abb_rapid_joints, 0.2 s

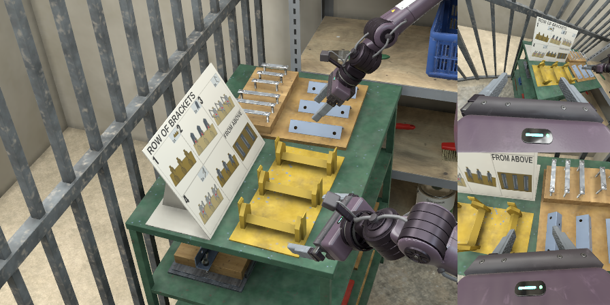R joints 23 92 -55 121 -23 -27 -80, 465 -370 149, 61 0 -80, 3 -100 2, 78. L joints -34 46 54 137 -68 8 -93, 409 283 340, 66 -55 -51, -46 -83 31, 110. Torso joints 863. Base. Camera 305 1174 1238, 21 -75 -62, -98 -20 -9
T_ROB_R: MoveAbsJ [23.1,91.9,-55.0,120.8,-23.2,-26.8,-80.0], vmax, fine, tool0;
T_ROB_R: g_MoveTo 78.0;
T_ROB_L: MoveAbsJ [-34.0,46.2,54.2,137.0,-68.3,7.8,-93.2], vmax, fine, tool0;
T_ROB_L: g_MoveTo 110.0;
Set_torso [862.6];
Set_base [0.0,0.0,0.0];

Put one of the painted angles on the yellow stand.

T_ROB_R: MoveAbsJ [18.1,91.9,-59.9,118.9,-9.1,-31.1,-81.4], vmax, fine, tool0;
